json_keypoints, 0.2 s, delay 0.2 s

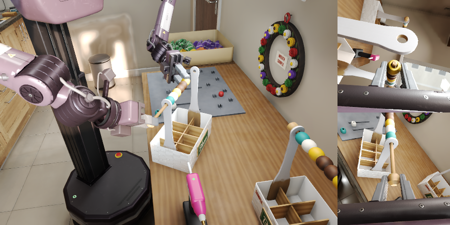R 547 -210 270, 23 75 -62, 88 11 46, 23. L 514 42 266, 81 -57 -13, 18 2 98, 27. Base. Camera 874 -604 656, -46 68 -57, 85 53 -5
{"right": {"points": [520.0, -300.4, 344.4, 528.2, -212.3, 260.5, 566.7, -207.7, 280.3]}, "left": {"points": [416.7, 110.2, 281.7, 518.6, 42.9, 289.0, 510.3, 41.9, 242.4]}, "base": [0.0, 0.0, 0.000]}

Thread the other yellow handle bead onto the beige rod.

{"right": {"points": [520.0, -300.5, 344.5, 532.8, -211.8, 263.0, 562.2, -208.3, 278.2]}, "left": {"points": [416.6, 110.0, 282.0, 519.6, 42.9, 296.5, 508.9, 41.5, 236.0]}}
